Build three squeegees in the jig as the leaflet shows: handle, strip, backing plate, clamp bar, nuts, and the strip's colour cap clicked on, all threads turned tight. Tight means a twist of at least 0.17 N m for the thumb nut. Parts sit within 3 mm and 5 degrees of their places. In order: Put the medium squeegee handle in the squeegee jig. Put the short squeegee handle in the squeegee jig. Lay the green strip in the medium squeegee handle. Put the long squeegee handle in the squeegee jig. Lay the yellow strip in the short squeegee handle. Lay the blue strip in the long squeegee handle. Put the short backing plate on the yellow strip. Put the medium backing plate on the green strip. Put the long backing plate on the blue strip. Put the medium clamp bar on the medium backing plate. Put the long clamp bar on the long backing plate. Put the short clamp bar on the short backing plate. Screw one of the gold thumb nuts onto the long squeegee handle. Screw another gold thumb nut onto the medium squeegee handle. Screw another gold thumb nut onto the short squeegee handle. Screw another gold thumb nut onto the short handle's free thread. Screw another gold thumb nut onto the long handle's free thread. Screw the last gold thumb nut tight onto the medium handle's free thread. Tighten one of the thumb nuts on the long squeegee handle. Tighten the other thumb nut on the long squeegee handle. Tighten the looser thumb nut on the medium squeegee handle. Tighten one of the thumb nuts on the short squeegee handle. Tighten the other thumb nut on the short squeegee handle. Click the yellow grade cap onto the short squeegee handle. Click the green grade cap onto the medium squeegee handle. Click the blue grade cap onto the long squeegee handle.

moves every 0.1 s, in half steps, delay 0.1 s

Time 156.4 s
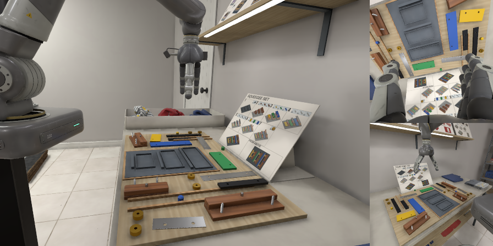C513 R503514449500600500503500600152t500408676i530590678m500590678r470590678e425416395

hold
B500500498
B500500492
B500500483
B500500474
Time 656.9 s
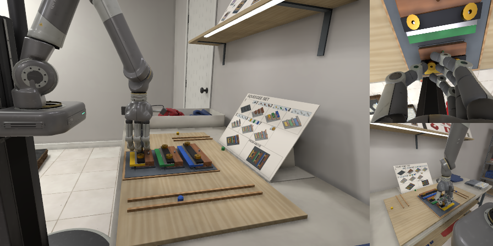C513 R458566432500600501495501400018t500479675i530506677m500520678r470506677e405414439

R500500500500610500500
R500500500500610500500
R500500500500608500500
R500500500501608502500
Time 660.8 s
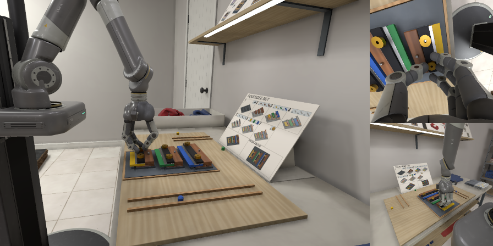C513 R458566432501600500400501502014t500483673i530503675m500521678r470503675e404417452

R498506501t500517492i500495499m500480494r500495499
R497506500500512500500t500518491i500497500m500479493r500497500
R497506500500532500500i500497500m500478492r500497500
R497506500500546503500t500519490i500497499m500476491r500497499
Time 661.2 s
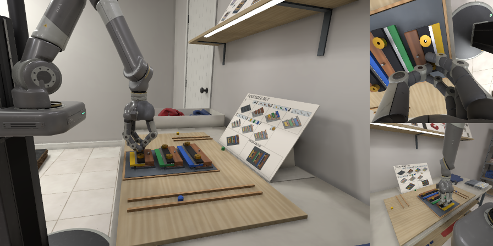C513 R458566432501600500400501505007t500491671i530494671m500521679r470494671e403416453

R496506501500552503500i500497499e504520546
R494508499501554502500t500519490e501526563
R494508499500552500500m500475492r500499500e501534573
R496508501498552501500t500520489m500477492e501542580
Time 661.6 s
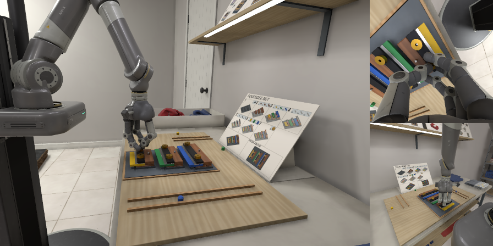C513 R458566432501600500409501542006t500492671i530491671m500521678r470492671e403420461

R496508501500554503500r500499500e503550586
R496508501501554502500e505560588
R496508501501554502500e503568589
R497508502498542501500e503558569
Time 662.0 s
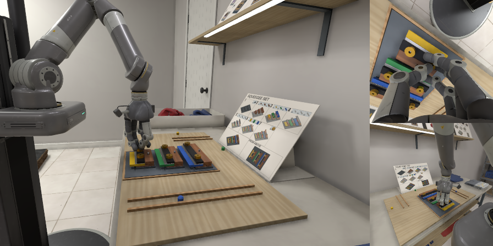C513 R458566432501600500432500573006t500491671i530490670m500520679r470491671e402429479

R497508502498520501500e503532535
hold
hold
hold
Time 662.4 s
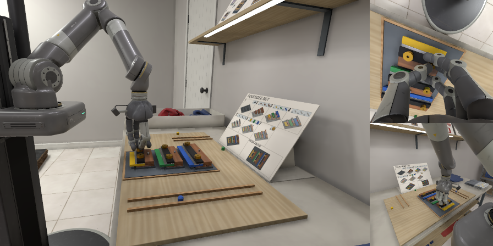C513 R458566432501600500446501584006t500491672i530490670m500520678r470491671e402436487

R494506502t500518490i500503501m500479493r500503501e503512510
R494504502t500504497i500516505m500490496r500516505e500516517
Rt500487503i500530507m500502499r500530507e499514513
R496504501t500481504i500525506m500506500r500525506
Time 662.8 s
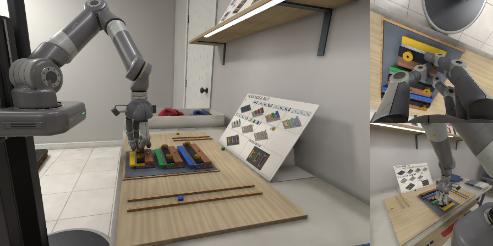C513 R458565432501600500446501584006t500490672i530495672m500520678r470495672e402437489

Rt500480504i500522503m500508500r500522503
Rt500479504
Rt500490501m500502500
Rt500499500
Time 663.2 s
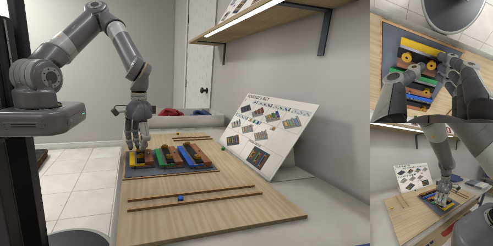C513 R458566432500600500447500585030t500472676i530523678m500526678r470523678e402438489

Rt500503500
hold
hold
hold
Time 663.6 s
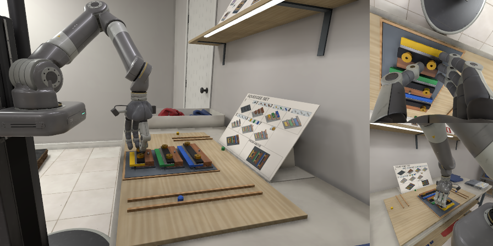C513 R458566432500600500447500585032t500471676i530526678m500526678r470526678e402438489

R500488500e494502505
R500476500e485504511
R500474500e484504512
R500476500e487504509
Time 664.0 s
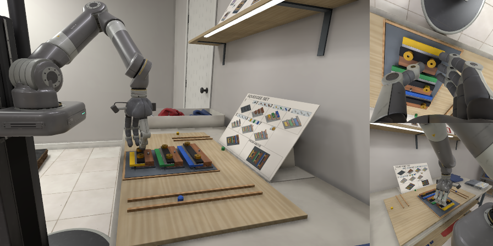C513 R458562432500600500447500585031t500471676i530526678m500526678r470526678e400438491

R500486500e492504506
Re498502501
hold
hold
Rt500497501i500505502m500503501r500505502
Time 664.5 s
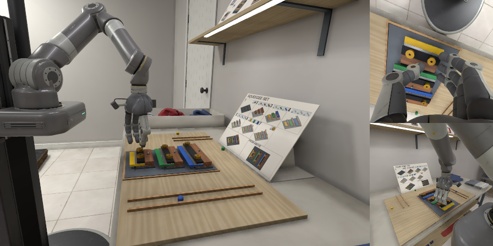C513 R458560432500600500447500585031t500472676i530526678m500526678r470526678e398439492

Rt500482506i500523505m500518505r500521504
Rt500458506i500555502m500541505r500556502
Rt500444500i500582484m500555500r500582485
Rt500455496i500566481m500547495r500567481
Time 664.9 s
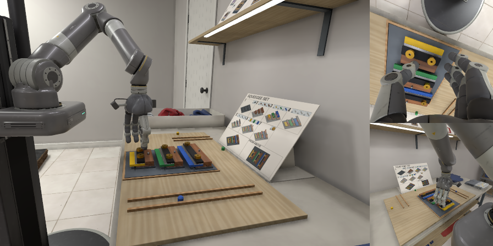C513 R458560432500600500447500585083t500447683i530563684m500553684r470563684e398439492

Rr500536483
Rt500484495i500516489r500516489
Ri500512490r500513490
Rt500495498r500510492
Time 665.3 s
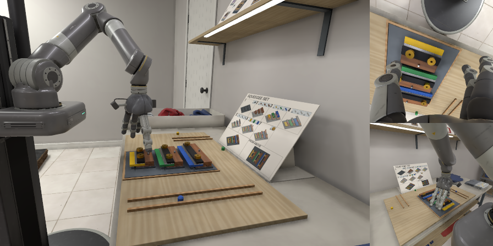C513 R458560432500600500447500585152t500410677i530617663m500590678r470617663e398439492

R501492504t500507499m500492500e493506507
R504482509500496500500t500512500m500488500e487516519
R513482532500488500500m500489499e481536538
R526490567501478502500t500509499m500490499e475560558
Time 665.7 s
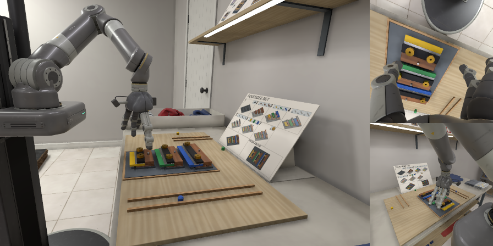C513 R458557434500600500445500583140t500417677i530624657m500580679r470624657e396441494

R529498578501474502500t500508499m500489500e477566556
R523502560501478502500t500507499m500488500e483552542
R519500543503484500500t500507499m500487500e490534524
R517500540503486500500t500507500m500488500
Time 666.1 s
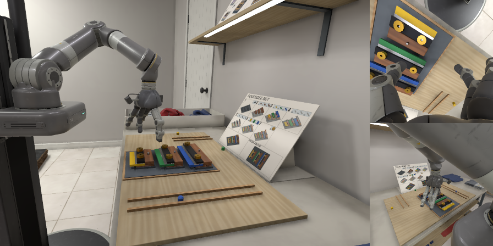C513 R464557449499600500431500573118t500426676i530624657m500567678r470624657e391453505

R516500543502486499500t500507500m500488500
R515500541502486499500t500508500m500488500
R515500538503486500500t500509500m500488500
R517500540501486502500t500510500m500488500
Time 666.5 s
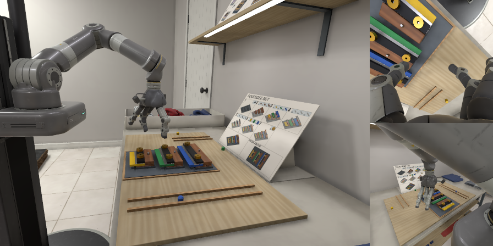C513 R467557458499600501424499565096t500433676i530624657m500552678r470624657e389456507

R517500540500486500500t500510500m500488500
R516500543502486499500t500510500m500488500
R515500541503486500500t500510500m500488500
R517500540501486502500t500509500m500488500
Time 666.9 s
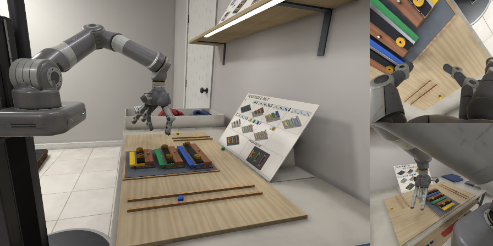C513 R471557467499600501417498556071t500444676i530624657m500538678r470624657e388456508

R517500540500486500500t500511500m500488500
R517500540500486500500t500512500m500490500
R515500541500486500500t500512500m500495500
R515500541503486500500t500512500m500496500
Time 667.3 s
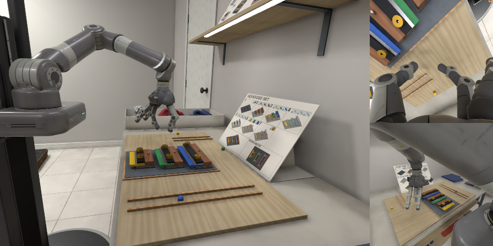C513 R474557476498600501411498546045t500456676i530624657m500525678r470624657e388457508

R515498541503486500500t500512500m500498500
R517498540500486500500t500512500
R517500540500484500500t500503499m500495499
R517500540500484500500t500511496i500497503m500481493r500495504
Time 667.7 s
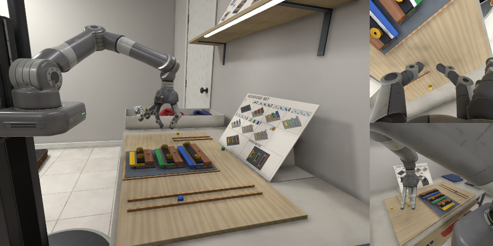C513 R478557486497600501407497536030t500469676i530624657m500522678r470624657e388458508

R517500540501486502500t500505500i500501500m500501500r500501500
R515500541503486500500t500510498i500497503m500490496r500498502
R515500541502486499500t500499502i500501499m500510504r500502498
R515500541500486500500t500500501r500501499
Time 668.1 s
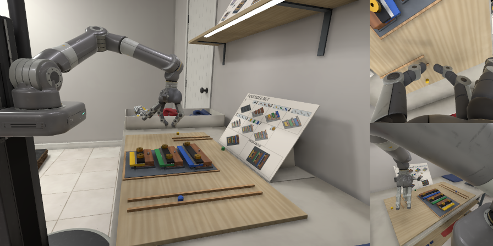C513 R482557495496600501403496525013t500477674i530623658m500513675r470623658e390459509

R517500540500486500500m500509503
R518500539500486500500
R515500541503486500500
R515498541503486500500
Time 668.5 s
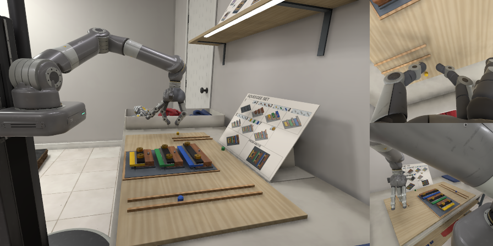C513 R485557504496600500401496514023t500475676i530624657m500522678r470624657e393461509

R517498540500486500500
R517500540500486500500
R515504538500486500500
R513510532500488500500
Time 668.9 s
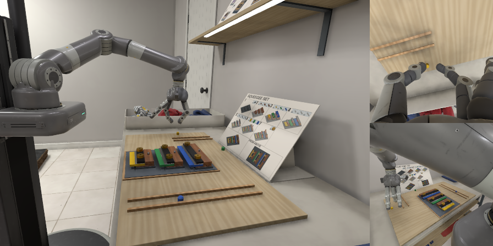C513 R489557513495600500400495503023t500476676i530624657m500522678r470624657e396462509

R512516531503490500500
R511516532503490500500
R510516527500490500500
R508516521500492500500
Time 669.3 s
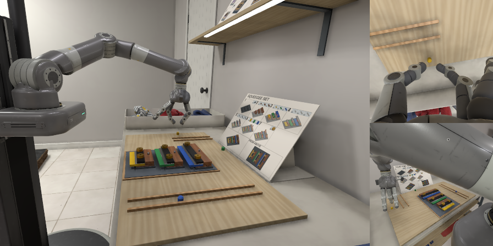C513 R491560520495600500400495495023t500476676i530624657m500522678r470624657e399466510

R507514513
R502514503
R500516500
R500516500
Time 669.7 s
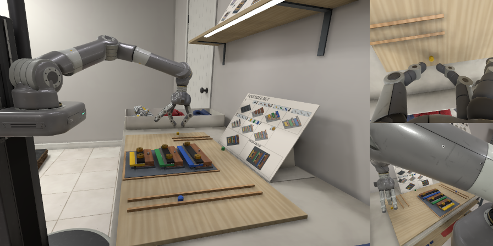C513 R492564522495600500400495492023t500476676i530624657m500522678r470624657e401469510

R500510500
R500504500
hold
hold
hold
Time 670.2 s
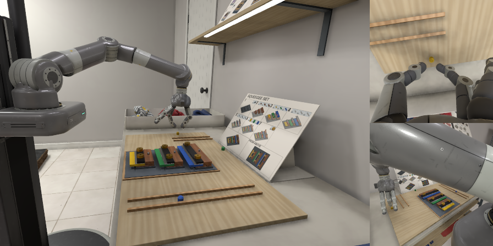C513 R492566523495600500400495492023t500476676i530624657m500522678r470624657e402470511

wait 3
R499512498500498500500
R496526498
R496532498499498498500
R496532501
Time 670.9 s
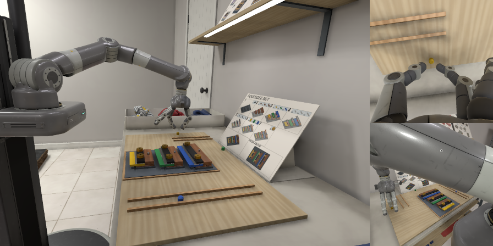C513 R492568522495600500401495492023t500476676i530624657m500522678r470624657e402471511

R497526500
R499520498
R499512498
hold
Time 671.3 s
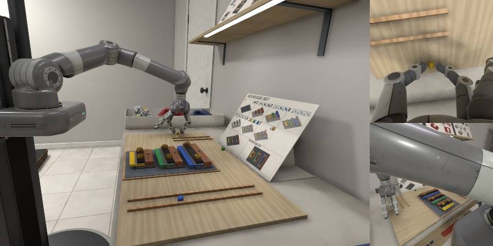C513 R491574522495600499401495491023t500476676i530624657m500522678r470624657e402474512

hold
hold
Rt500504500m500495500
hold
Rt500504500m500495500
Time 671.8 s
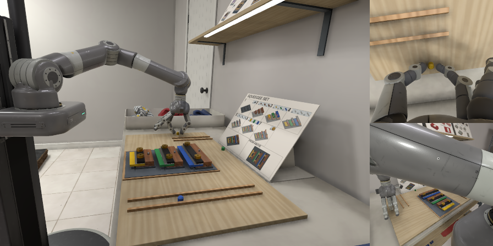C513 R491575522495600499401495491020t500477676i530624657m500520678r470624657e401474512

Rt500504500m500495500
Rt500504500m500495500
Rt500501501m500499500
Rt500502499i500498502m500495498r500498502
Ri500494505r500494505
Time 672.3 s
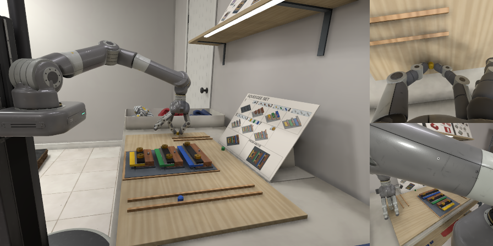C513 R491575522495600499401495491013t500480676i530624657m500516679r470624657e401474512

Rt500504499i500493506m500494498r500493506
Ri500492506r500492506
Ri500492506r500493505
Rr500494505
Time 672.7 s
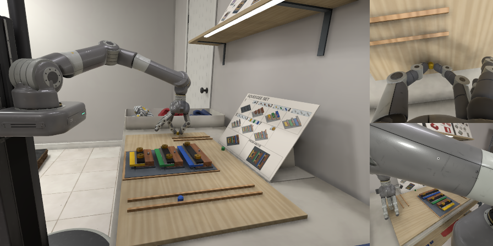C513 R491575522495600499401495491012t500481676i530618663m500515678r470618663e401474512

hold
Ri500497502r500497502
Rr500499500
R500496500
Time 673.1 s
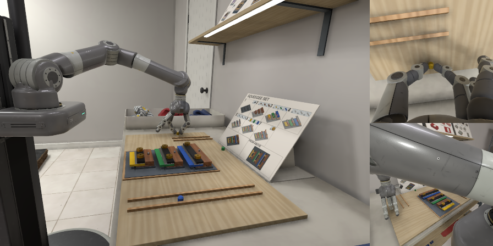C513 R491575522495600499401495491011t500481676i530612667m500516678r470612667e401474512

R500486500r500499500
R500468500
R500448500
R495440484500492500500
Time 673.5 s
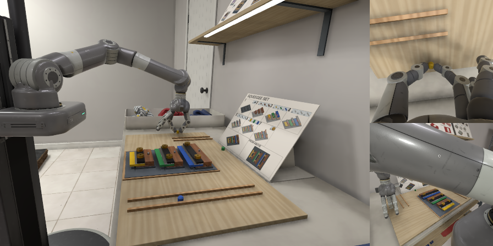C513 R491571522495600499401495491011t500481676i530611668m500516678r470610668e401472512

R488446452500476500500
R482464427500462500500
R477484410500454500500
R475498404498450501500
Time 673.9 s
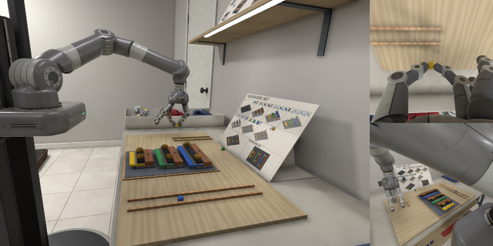C513 R489560513496600499403496474011t500481676i530611668m500515678r470610668e398461508

R474500403498450501500
R476500402498450501500
R474500400498450501500
R473500401498450501500
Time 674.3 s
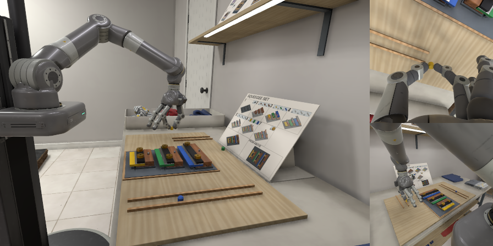C513 R484560492497600498421496439011t500481676i530611668m500515678r470610668e397447499

R474500403500448500500
R476498402500448500500
R474498403498450501500e510456449
R474500403497450500500
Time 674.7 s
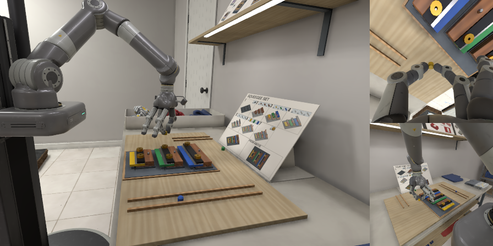C513 R478560469498600497451496413011t500481676i530611668m500515678r470610668e400434486

R474500403497450500500
R474500403498450501500
R476500402500450500500
R475500404500452500500
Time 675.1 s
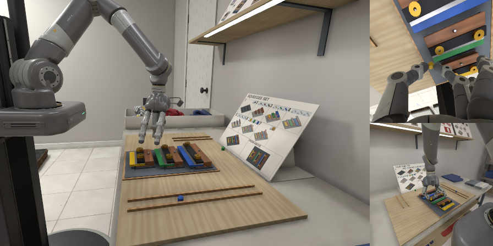C513 R472560448500600496488496401011t500481676i530611668m500515678r470610668e402425472

R476498409498454501500
R481506430497464500500
R489518461497480500500
R497518485498490501500
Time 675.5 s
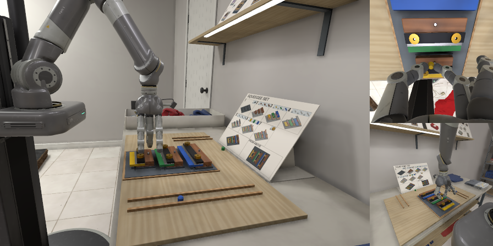C513 R467561428501600496522496403011t500481676i530611668m500515678r470610668e405419457

R499510496
hold
hold
hold
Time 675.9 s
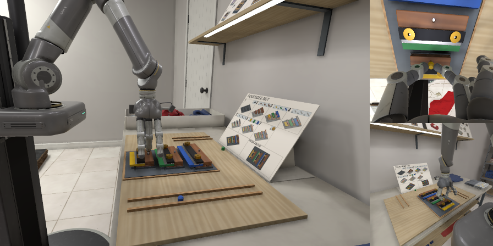C513 R467563426501600496527496404011t500481676i530611668m500515678r470610668e407419457

hold
hold
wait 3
R502502499
R503506500499502498500
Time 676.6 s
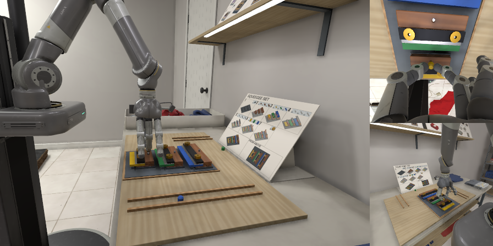C513 R467563426501600496526496404011t500481676i530611668m500515678r470610668e407419457

R501508502
R498510501
R499510498
R502510499
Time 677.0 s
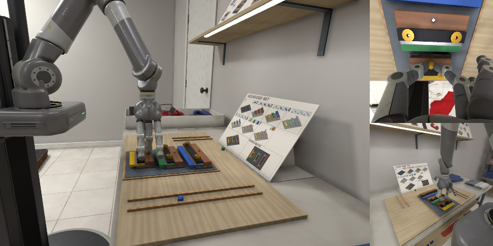C513 R467565426502600495525495403011t500481676i530611668m500515678r470610668e408420458

hold
hold
hold
Rt500503499m500496499
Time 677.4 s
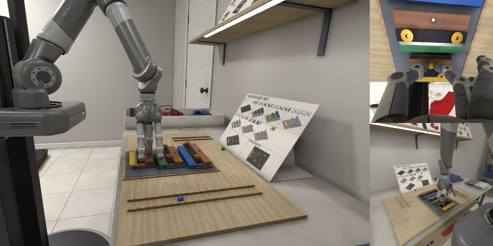C513 R467566426502600495525495403011t500481676i530611668m500515678r470610668e410421458

Rt500501500m500499500
Rt500499500m500501500
Rt500498500m500502500
Rt500496500m500503500
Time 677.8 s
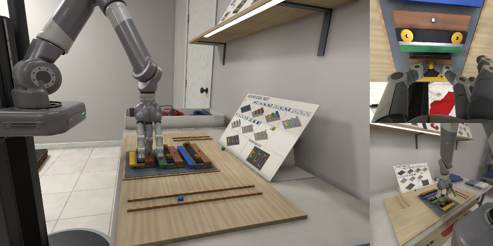C513 R467566426502600495525495403013t500480676i530611668m500517679r470610668e410421458

hold
Rt500498500i500505497m500503500r500505497
Ri500509494r500509494
R500498500t500501499i500510492m500501499r500510493
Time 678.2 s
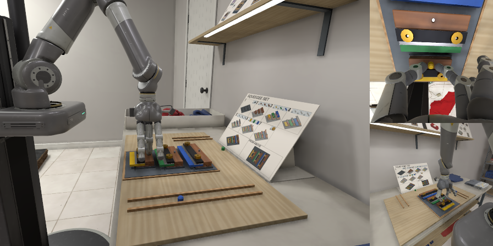C513 R467566426502600495525495403019t500477676i530614666m500520679r470612666e410421458

R500490500503500500500i500508494r500509493
R499482498i500505496r500506495
R500484497506500501500i500503497r500504496
R502490499507500503500i500504496
